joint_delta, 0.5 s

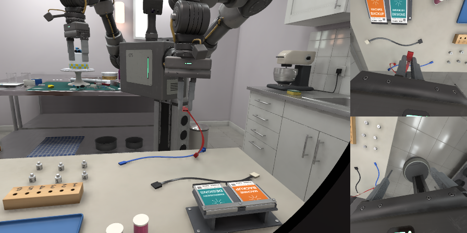R joints 153 -14 -132 87 -25 63 -154, 454 56 1137, 0 0 -100, 0 -100 0, 110. L joints -12 125 10 108 -74 31 163, 389 544 1032, 0 -1 -100, 70 -72 1, 13. Torso joints 651. Camera 804 904 1148, -70 -66 -26, -70 72 4

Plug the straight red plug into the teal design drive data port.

R500499500500500500500500 L424399450466556375524487
